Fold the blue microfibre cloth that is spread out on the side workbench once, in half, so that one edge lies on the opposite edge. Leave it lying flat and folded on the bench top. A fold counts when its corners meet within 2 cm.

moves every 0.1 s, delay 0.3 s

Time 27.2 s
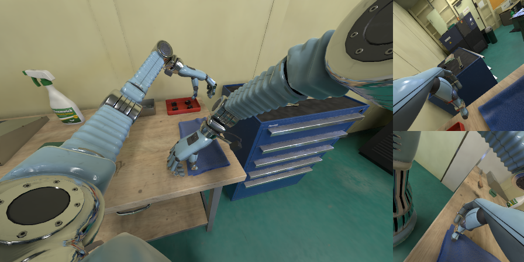C540 R493604319521598504405521479032t516565627i525614627m507614627r489615622l472617606e545504279 L507573401500600500402500478065t516452628i525371627m506371627r489370622l472366606e446551331

R507500500e498497499
R505500499e503499499
R505500500e502499499
R506499500e500498499
R506499500501500499500
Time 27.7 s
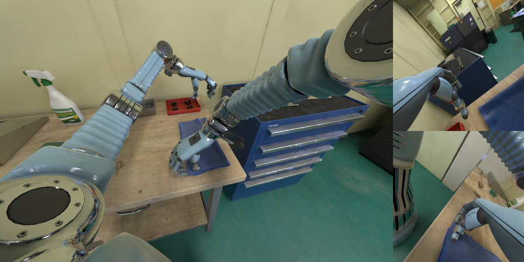C540 R496604319521598505405521478032t516565627i525614627m507614627r489615622l472617606e546504279 L507573401500600500402500478065t516452628i525371627m506371627r489370622l472366606e446552332

R505500500
R505500500500500500500
R505500500
R505500500
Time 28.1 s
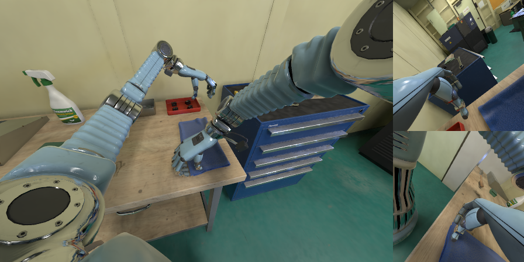C540 R498604319522597506405522478033t516565627i525614627m507614627r489615622l472617606e546503279 L507573401500600500402500478065t516452628i525371627m506371627r489370622l472366606e446551332

R504500500
R503500499
R503500499
hold
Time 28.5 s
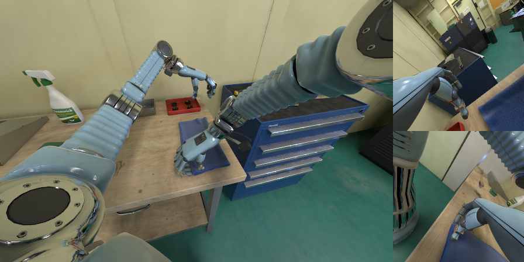C540 R500604319521598505405522478033t516565627i525614627m507614627r489615622l472617606e547503279 L507573401500600500402500478065t516452628i525371627m506371627r489370622l472366606e446551331

hold
Ri501499500
hold
Rt500497500i501502500m500502500r500502500l500503500
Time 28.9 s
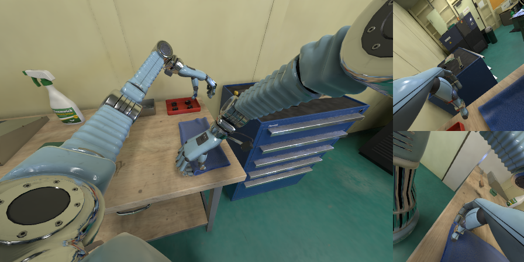C540 R501604319521598505405522478032t516565627i525614627m507614627r489615622l472617606e548503279 L507573401500600500402500478065t516452628i525371627m506371627r489370622l472366606e446551331

R501499500i500503500
R503498500t500494501i500506500m500505500r500504500l500505500
R503498501500500501500
R503499500t500494501i499504500m500505500r500504500l500504500
R503499500500500501500t500496500i499503500r500504500l500503500
R503499500500500501500t500495500i500505500m500505500r500506500l500505500
R503499501500500501500t500496500i500504500r500504500
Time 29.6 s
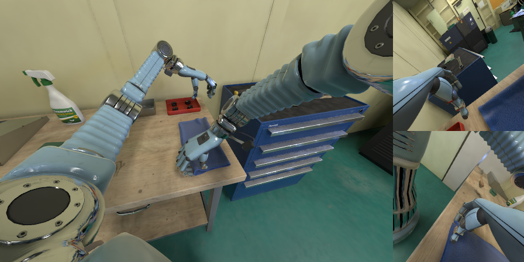C540 R502604319521598505405521478043t516560627i525619627m507619627r489619622l472622606e549503278 L507573401500600500402500478065t516452628i525371627m506371627r489370622l472366606e446551332

R504499501t500494500i500505500m500506500r500505500l501505500
R504499500500500501500
R503499500t500494500i500505500m500505500r500505500l500505500
R503499500
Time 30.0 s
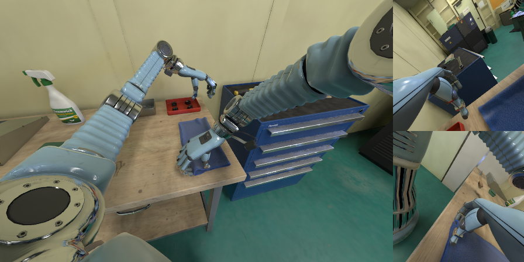C540 R503603320519598505404520478054t516554628i525625627m507625627r489625622l472628606e551503278 L507573401500600500402500478065t516452628i525371627m506371627r489370622l472366606e446551331

R503499500500500501500t500497500
hold
hold
hold
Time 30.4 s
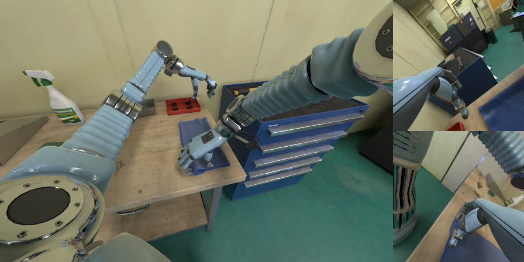C540 R504603320518598505404519478063t516549628i525629627m507629627r489630622l472633607e552504278 L507573401500600500402500478065t516452628i525371627m506371627r489370622l472366606e446551331

R501497500
R501495501499500502500
R502494501499499503500
R502495501499498503500
